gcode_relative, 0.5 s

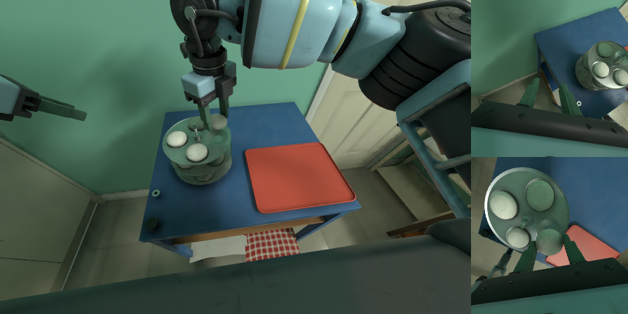R 527 -2 991, 0 -1 -100, 71 -70 0, 51. L 549 319 1029, 48 -36 -80, -60 -80 0, 40. Base. Camera 206 -9 1248, 60 -8 -79, -13 -99 0

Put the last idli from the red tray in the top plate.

T1 G91 G1 X0.6 Y3.0 Z-6.3 A0.0 B0.0 C0.0 S47.0
